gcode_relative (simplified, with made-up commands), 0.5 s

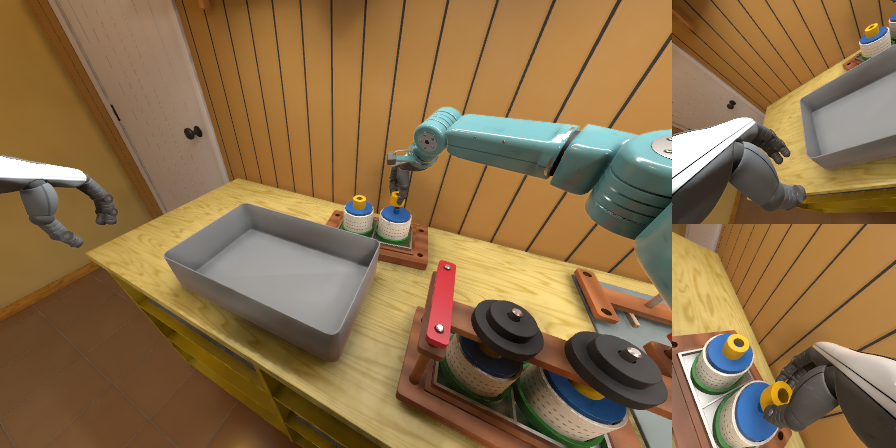R 712 -260 176, 0 1 -100, 100 -7 0, 31, tips 16 23 125, 22 68 125, 4 69 125. L 540 351 255, 1 0 -100, -99 13 -1, 44, tips 15 -18 124, 21 -77 125, 4 -77 125. Base. Head -8 36. Camera 188 -12 479, 80 -11 -59, -14 -99 0

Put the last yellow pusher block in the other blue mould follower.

T1 G91 G1 X0.4 Y-1.3 Z-0.2 A0.0 B-0.2 C0.0 S16.1
T2 G91 G1 X0.0 Y0.0 Z0.0 A0.0 B0.0 C0.0 S44.4
